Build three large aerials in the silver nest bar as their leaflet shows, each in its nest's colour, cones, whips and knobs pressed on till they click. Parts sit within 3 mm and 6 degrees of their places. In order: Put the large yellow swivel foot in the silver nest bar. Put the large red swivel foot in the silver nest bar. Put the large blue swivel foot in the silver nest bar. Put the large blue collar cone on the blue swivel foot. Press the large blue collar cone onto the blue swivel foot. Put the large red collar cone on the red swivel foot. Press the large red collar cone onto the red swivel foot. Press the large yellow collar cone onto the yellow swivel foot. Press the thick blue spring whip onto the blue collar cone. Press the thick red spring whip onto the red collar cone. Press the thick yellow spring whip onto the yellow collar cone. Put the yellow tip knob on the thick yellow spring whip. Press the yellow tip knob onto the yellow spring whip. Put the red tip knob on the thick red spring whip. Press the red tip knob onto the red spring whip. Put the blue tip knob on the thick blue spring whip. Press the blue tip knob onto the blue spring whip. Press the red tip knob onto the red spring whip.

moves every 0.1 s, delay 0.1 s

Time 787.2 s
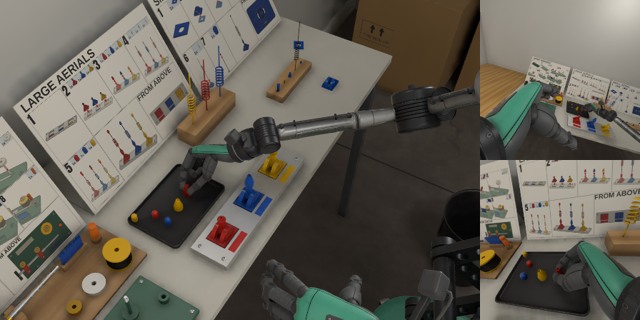C549 R469762457453570447425500567000t515537624i516560625m507544569r490540561l479540555e595724479 L524677349496557582599516494096t515512623i521394624m504394625r487393622l472396602e596725290

R509478488501497500500
R514474480501495501500t502513496m500500497r500501497l500500498e508500511
R519472472500494501500e510500511
R523474466500493501500m500500497l500501498
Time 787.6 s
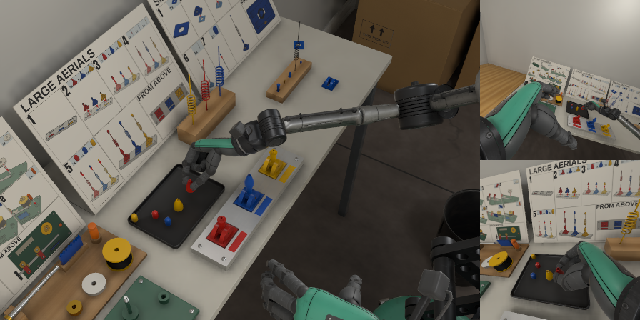C549 R474752451454571446422499563000t515537624i516560625m507544565r490540558l479541553e598724482 L525677349496557582599516494096t515512623i521394624m504394625r487393622l472396602e596725290

R525477463500492501500
R525483463500492501500m500501498r500502499
R523487465500494501500
R519490471500496500500
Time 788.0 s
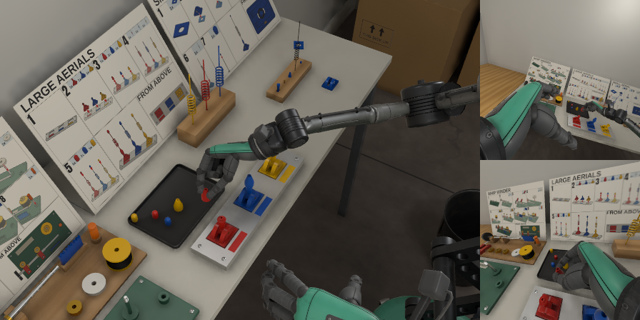C549 R484743436459570442417497555000t515537624i516560625m507545563r490542556l478542551e603726483 L525677349496557582599516494096t515512623i521394624m504394625r487393622l472396602e596725290

R515494478499497500500
R510500486
R505505493
R502505497
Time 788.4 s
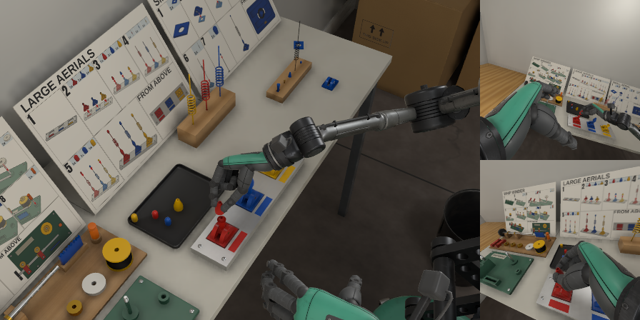C549 R490742428461570440415497552000t515537624i516560625m507545562r490542556l478542551e605728482 L525677349496557582599516494096t515512623i521394624m504394625r487393622l472396602e596725290

hold
R500501500
hold
hold
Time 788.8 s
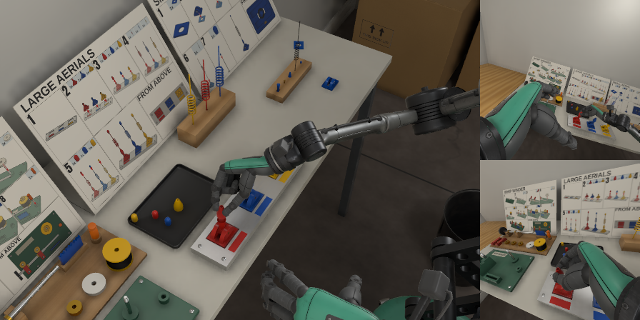C549 R490743427461570440415497552000t515537624i516560625m507545562r490542556l478542551e605728482 L525677349496557582599516494096t515512623i521394624m504394625r487393622l472396602e596725290

hold
R500501500
R500503500501500499500
R500504500
hold
R500503500
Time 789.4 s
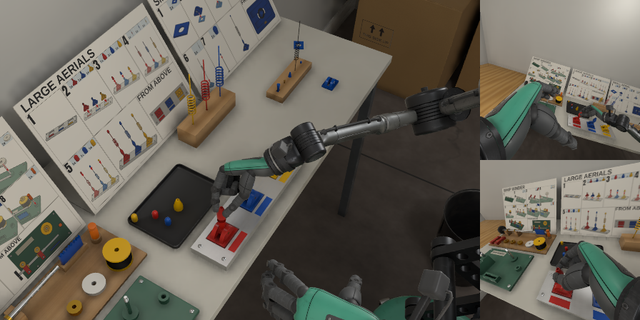C549 R490744427461571441415497552000t515537624i516560625m507545562r490542556l478542551e605728481 L525677349496557582599516494096t515512623i521394624m504394625r487393622l472396602e596725290

R500504500
R500505500
R500504500
hold
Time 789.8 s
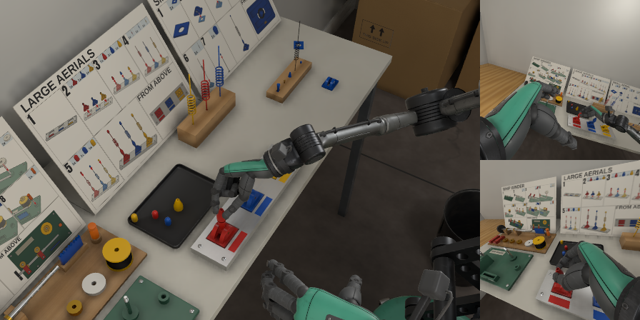C549 R490746427461571441415497552000t515537624i516560625m507545562r490542556l478542551e605729481 L525677349496557582599516494096t515512623i521394624m504394625r487393622l472396602e596725290

hold
hold
Rt501507498i501493498
Rt501500500i500499500
Rt500499500i500501500
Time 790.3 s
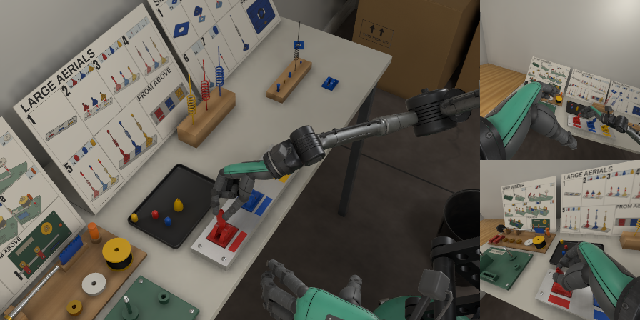C549 R490746427461571441415497552002t515537624i516560625m507545562r490542556l478542551e605729481 L525677349496557582599516494096t515512623i521394624m504394625r487393622l472396602e596725290

Rt500499500i500502500
Rt500498500i500502500
Rt500498500i500503500
R500500500t500490500i500507500m500499504r500500503l500500502
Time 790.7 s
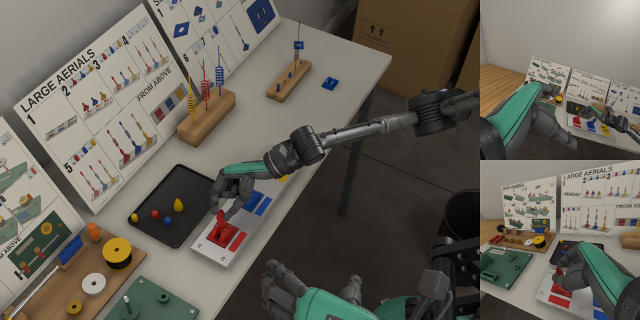C549 R490746427461571441415497552005t515534625i516563625m507545562r490542556l478542551e605729481 L525677349496557582599516494096t515512623i521394624m504394625r487393622l472396602e596725290

Ri500506500r500499504l500499503
Ri500503500m499499508r500497504l501497504
Rm499499507r500499505l501498505
Rm500500503l500500503
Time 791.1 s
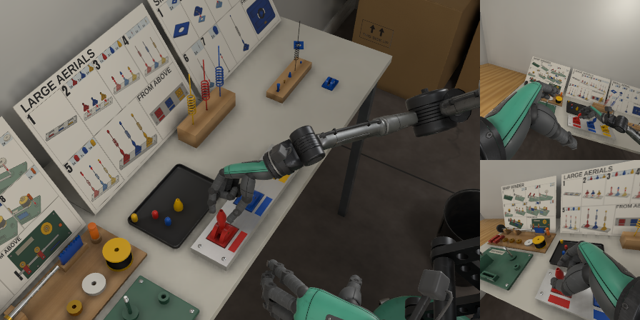C549 R490746427461571441415497552016t515526625i516569625m506544570r491540561l479539555e605729481 L525677349496557582599516494096t515512623i521394624m504394625r487393622l472396602e596725290

Rm500500502r500500504l500500503
Rm500500502
Rm500500502l500500502
Rm500500502r499500501
Rl500500501
hold
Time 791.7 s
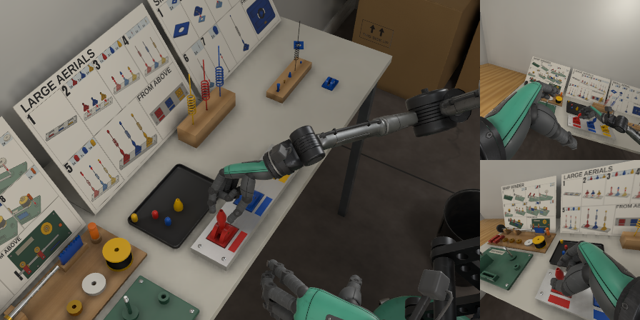C549 R490746427461571441415497552016t515525625i516568625m506543574r490540566l478539559e605729481 L525677349496557582599516494096t515512623i521394624m504394625r487393622l472396602e596725290

Rm500500501
R500500502
R499500502t500506500i500495500
R499500502
Rt500506500i500495500
Rt500505500i500495500
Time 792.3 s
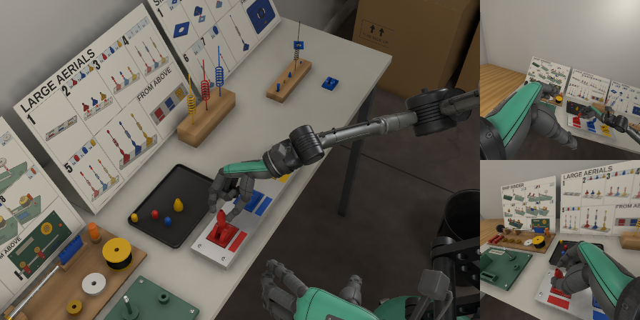C549 R490746428461570440415497552009t515530625i516564625m506543574r490540566l478539560e605729481 L525677349496557582599516494096t515512623i521394624m504394625r487393622l472396602e596725290

Rt500505500i500495500
Rt499505500i500495500
Rt499505500i500495500
Rt500503499i500497499
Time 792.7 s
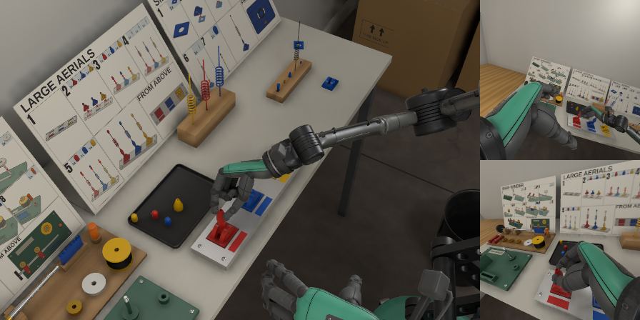C549 R490746428461570440415497552002t515534625i516560626m506543574r490540566l478539560e605729481 L525677349496557582599516494096t515512623i521394624m504394625r487393622l472396602e596725290

Rt501509497i501492497m500500498r500500499l501500499
Rt501514495i502487495m500500497r500500497l501500497
Rt501515495i502486495m500500497
Rt501515495i502485495m500500497r500500497l501500497
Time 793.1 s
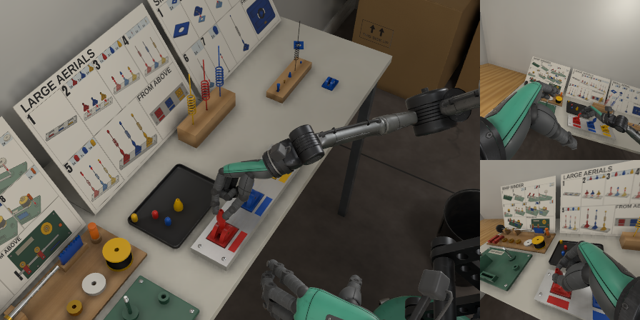C549 R490746428461571441415497552000t515536624i516559625m506544572r490540564l479539558e605729481 L525677349496557582599516494096t515512623i521394624m504394625r487393622l472396602e596725290

Rm500500497r500500497l501501498
Rm500500497l501500498
Rm500500497r500500497l500500498
R500501500t503524490i504478490m500500497l500500498
R500504500t505535482i507467482m500500497r500501498l500501498e500499502
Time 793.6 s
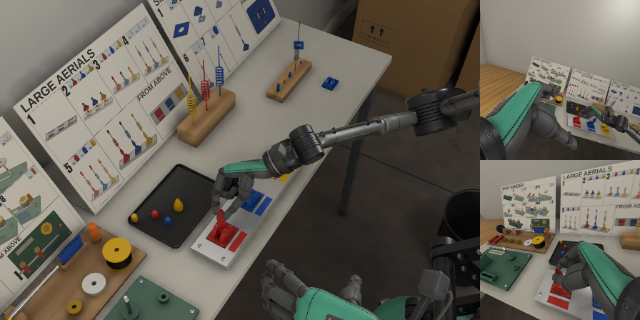C549 R490746428461570440415497552000t515536624i516558626m507544567r490540559l479540554e605729481 L525677349496557582599516494096t515512623i521394624m504394625r487393622l472396602e596725290

R500506500i507467481m500500497r500501498l500501498
R500508500t504535482i506466481m500500497
R500511500m500501498r500501498l500501499
R500513500i507466481m500501498l500501499
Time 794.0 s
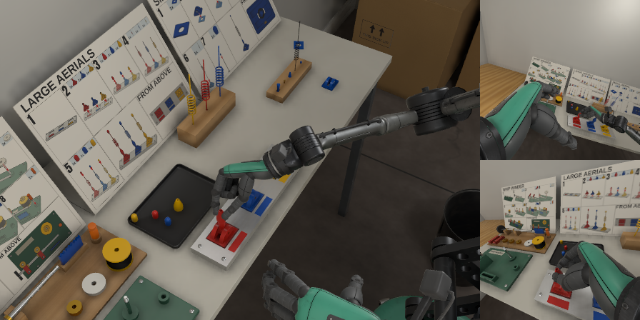C549 R490747428460570440415496552000t517537624i516558625m507544564r490541557l478541552e605729481 L525677349496557582599516494096t515512623i521394624m504394625r487393622l472396602e596725290

R500514500
Rr500502499
hold
R500513499
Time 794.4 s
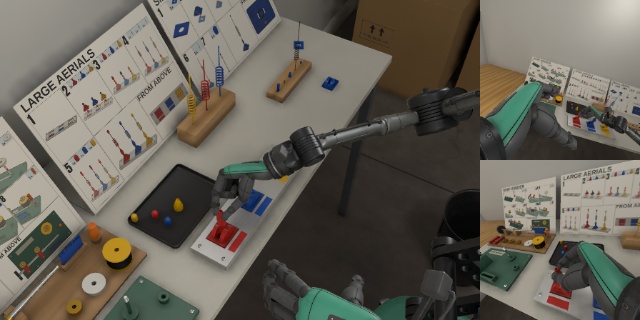C549 R490747428460569440415496552000t518537624i516557625m507545563r490543556l478542551e605729481 L525677349496557582599516494096t515512623i521394624m504394625r487393622l472396602e596725290

hold
R500510499
R500505499
R500501499
R500497500
R500496500
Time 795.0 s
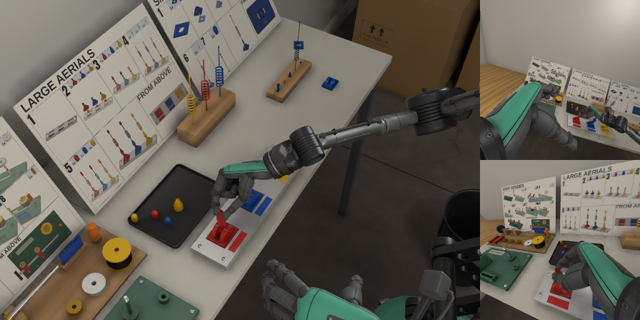C549 R490747428461570441415497552000t517537624i516557625m507545563r490543556l478542551e605729481 L525677349496557582599516494096t515512623i521394624m504394625r487393622l472396602e596725290

R500496500
hold
hold
hold
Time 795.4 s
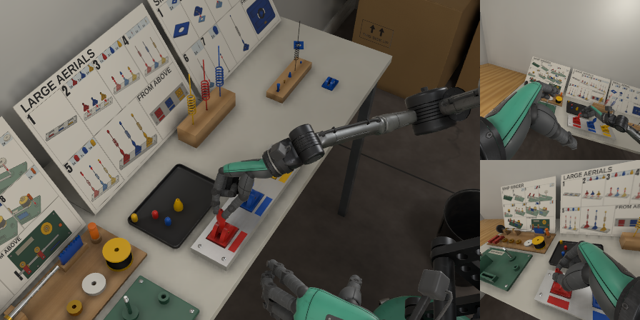C549 R490746428461571441415497552000t516537624i516557625m507545563r490543556l478542551e605728482 L525677349496557582599516494096t515512623i521394624m504394625r487393622l472396602e596725290

R500499500
hold
R500500500t502519493i503482493
R500502500t499500500i500499500
R500503500t500499500i500501500
Rt500499500i500501500
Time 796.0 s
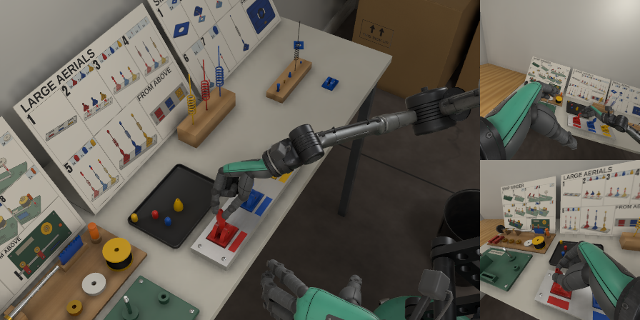C549 R490746428461570441415497552003t515535625i516559626m507545563r490543556l478542551e605729481 L525677349496557582599516494096t515512623i521394624m504394625r487393622l472396602e596725290

Rt500499499i500502499
Rt501498499i500502499
R503497503t500491499i499509499m500499504r500499504l501498502
R506491508t500491500i499509500l501498503
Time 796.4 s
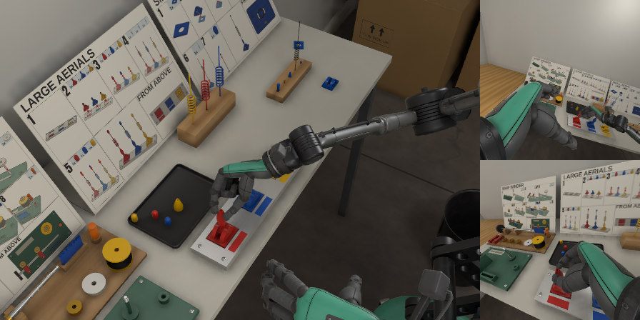C549 R490746428461571441415497552007t516532624i516563625m507545563r490543557l478541552e605728482 L524677349496557582599516494096t515512623i521394624m504394625r487393622l472396602e596725290

R506487512i499506501m500499508r500498507l500498505
R503488514t500498501m500500505l500499504
R494494518m500501504r499501503
R483502524m500500502r500500502l500500502
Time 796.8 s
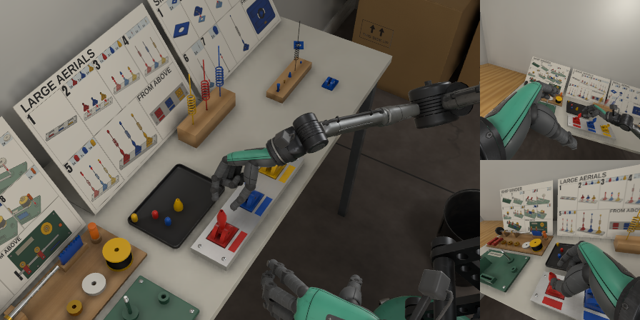C549 R491742434461571441415497552017t515525625i515569626m507544571r490541563l478539557e606726486 L525677349496557582599516494096t515512623i521394624m504394625r487393622l472396602e596725290

R473511528499500499500m499500502r500500502e486489504
R468520530m499500502l501500502e482488500
R466523531500501499500m500500502l501500502
R468523529500501499500m500500502r500499501
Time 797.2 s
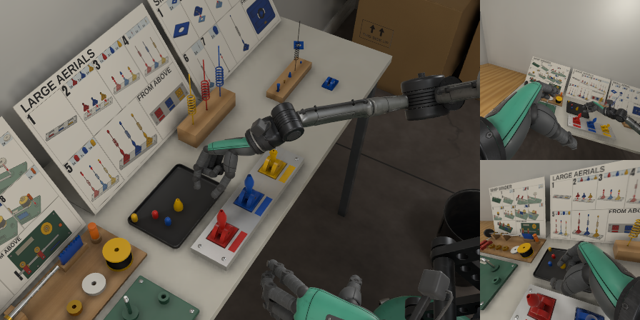C549 R478749447462570440415499552016t515525625i515569626m506544573r490541565l479539559e599722486 L524677349496557582599516494096t515512623i521394624m504394625r487393622l472396602e596725290

R473520524
R480515516
R488509509
R495505504
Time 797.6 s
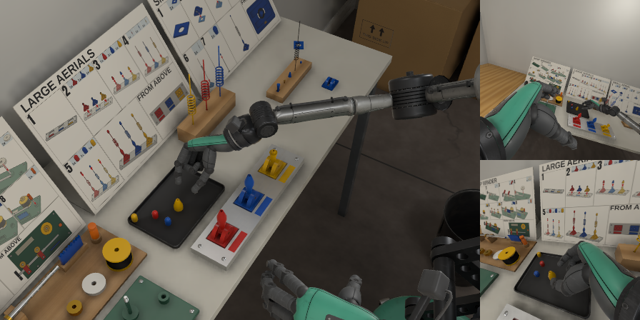C549 R469755454463570440415500553016t515525625i515569626m506543574r490540566l479539560e592718482 L524677349496557582599516494096t515512623i521394624m504394625r487393622l472396602e596725290

R498502501500500500500
hold
hold
hold
R497505496
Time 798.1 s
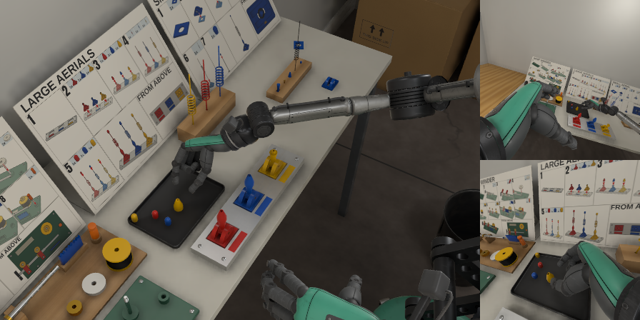C549 R468756454463570440415500552016t515525625i515569626m506543574r490540566l479539560e591718482 L525677349496557582599516494096t515512623i521394624m504394625r487393622l472396602e596725290

R494511492
R492514490
R492513489t499504500i500495500
R494511490t500506500i501493500
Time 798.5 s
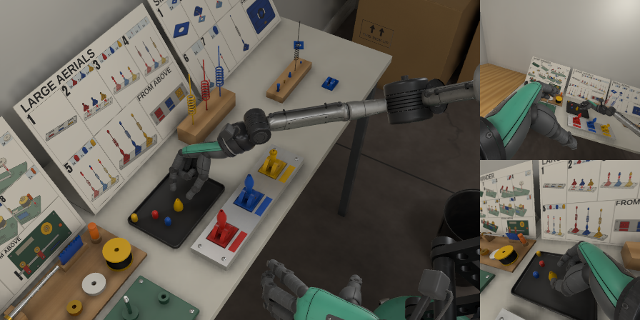C549 R466760451463570439415500552016t515525625i515569626m506543574r490540566l479539560e588718477 L525677349496557582599516494096t515512623i521394624m504394625r487393622l472396602e596725290

R496509492t500506500i501493500
R498505496t500506500i501493500
R499502499t500505500i501493500
Rt500505500i501493500
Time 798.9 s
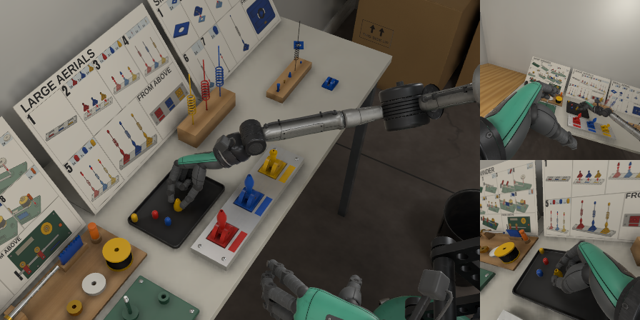C549 R464764448463570440415500552005t515533625i516560626m506544574r490540566l479539560e587718474 L525677349496557582599516494096t515512623i521394624m504394625r487393622l472396602e596725290

Rt500502499i500497499
Rt501508497i501492497m500500499r500500499l500500499
Rt501513495i502487495m500500497r500500497l500500497
Rt501516494i502485494l501500497
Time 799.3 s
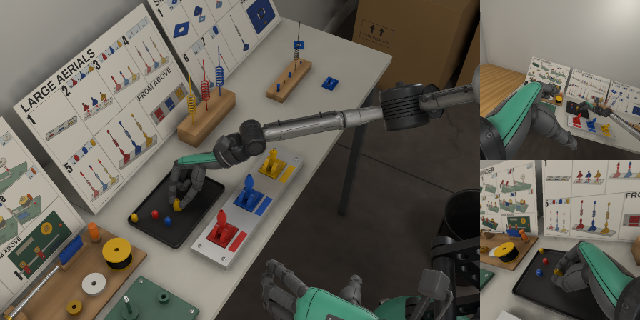C549 R464764448463570440415500553002t515534625i516558626m506544574r490540565l479539559e587718474 L525677349496557582599516494096t515512623i521394624m504394625r487393622l472396602e596725290

Rt501515495m500500497r500500497
Rm500500497r500500497l501501497
Rm500500497
R500498500t502515495m500500497r500500497l500500498
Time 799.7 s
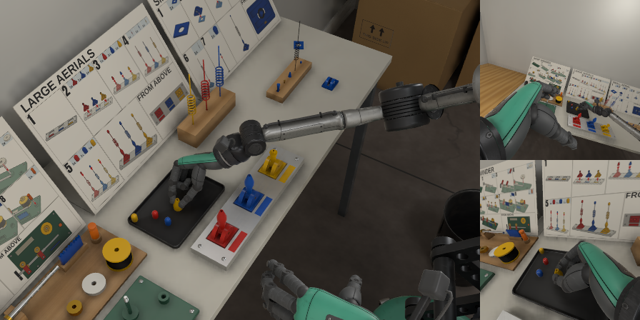C549 R464764448463570440415500553001t515534624i516557626m506544570r490540562l479539556e587718474 L525677349496557582599516494096t515512623i521394624m504394625r487393622l472396602e596725290

R500492500m500500497r500500497l500500498
R501486501
R508485505m500500497r500501498l500501498
R517487510
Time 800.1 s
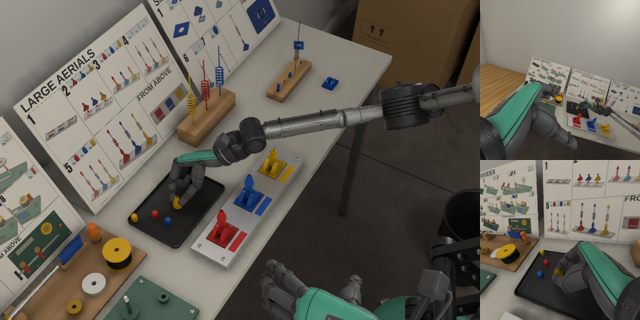C549 R464760449463570440415500553001t515534624i516557625m506544567r491540558l479540553e588719477 L524677349496557582599516494096t515512623i521394624m504394625r487393622l472396602e596725290

R527487516m500500497r499501499
R535484520500501500500e534504533
R542483521500504500500m500501498r499501499l500501499
R545483520499507500500
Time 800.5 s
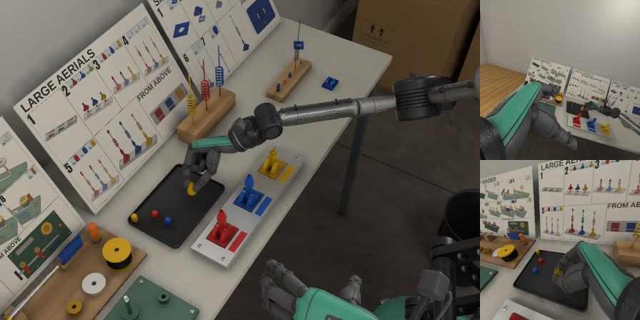C549 R477754456461571441416499554001t515534624i516557625m506544564r490541557l479541552e602721489 L524677349496557582599516494096t515512623i521394624m504394625r487393622l472396602e596725290

R546484519499509500500
R547485519500510500500r500502499
R547486518500511500500
R547486518499512500500
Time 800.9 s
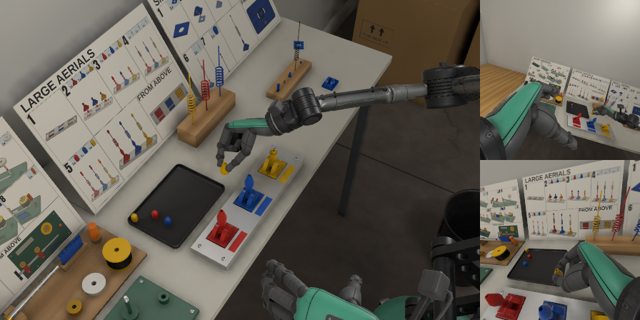C549 R496747465453571447424499566002t515534624i516557625m506545563r490542556l478542551e621722498 L525677349496557582599516494096t515512623i521394624m504394625r487393622l472396602e596725290

R544488517499511500500e541491516
R540489516500509500500
R532491514500506500500
R525494511500504500500
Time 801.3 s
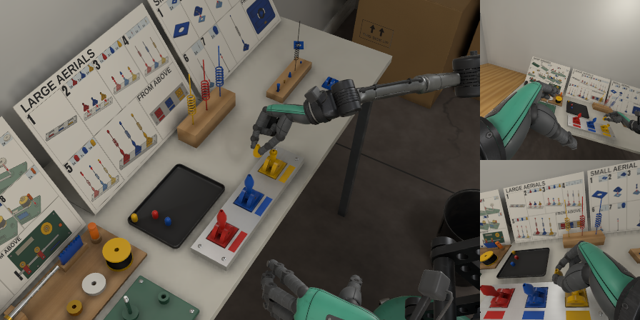C549 R513742472445570455435499576002t515534624i516557625m506545563r490543556l478542551e637718504 L525677349496557582599516494096t515512623i521394624m504394625r487393622l472396602e596725290

R516501506500503499500
R508506503
hold
R501503501
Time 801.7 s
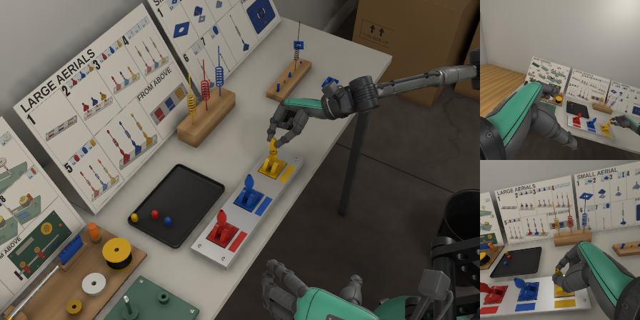C549 R519742474444571457438499578002t515534624i516557625m506545563r490543556l478542551e641717505 L525677349496557582599516494096t515512623i521394624m504394625r487393622l472396602e596725290

hold
hold
hold
R499502501500500501500
R499504501
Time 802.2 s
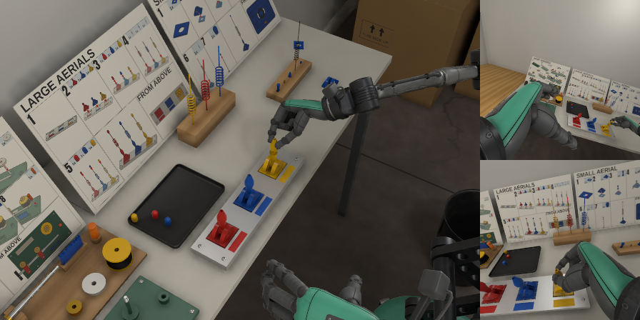C549 R519743474444571457438499578002t515534624i516557625m506545563r490543556l478542551e642717505 L525677349496557582599516494096t515512623i521394624m504394625r487393622l472396602e596725290

R500504500500500501500
R500503500
R500503500
R500504500
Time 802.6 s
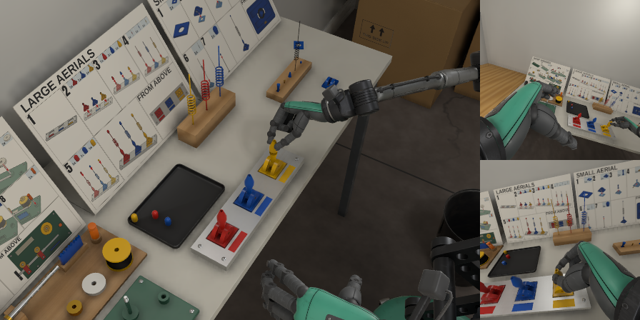C549 R519744475443570457438498578002t515534624i516557625m506545563r490543556l478542551e642717504 L525677349496557582599516494096t515512623i521394624m504394625r487393622l472396602e596725290

R501505500
R501505500
R500503500
hold
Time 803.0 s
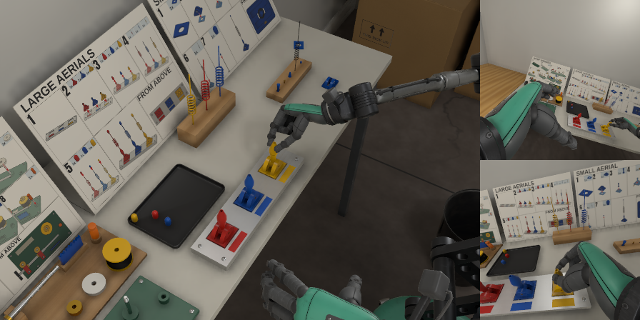C549 R519746475443570457438498578002t515534624i516557625m506545563r490543556l478542551e643718503 L525677349496557582599516494096t515512623i521394624m504394625r487393622l472396602e596725290

hold
R500503500t502524491i504477490m500500501r500500501
R500506500t504535483i507467482
R500508499i507467481
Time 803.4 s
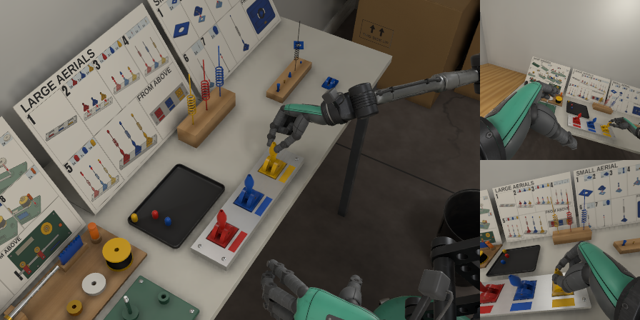C549 R519747475443570457438498578001t516535624i517557626m506545563r490543556l478542551e643718503 L525677349496557582599516494096t515512623i521394624m504394625r487393622l472396602e596725290

R500510499t504535483i506466481r500500499
R499513500m500500499
R499515500
hold
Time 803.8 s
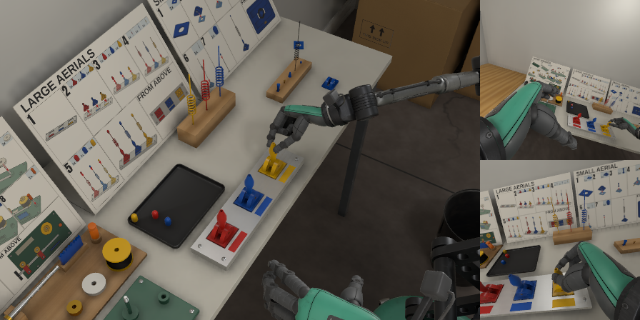C549 R519747475442569457438497578001t517535624i517556625m506545563r490543556l478542551e643719502 L525677349496557582599516494096t515512623i521394624m504394625r487393622l472396602e596725290

R500514499
hold
hold
R499509499
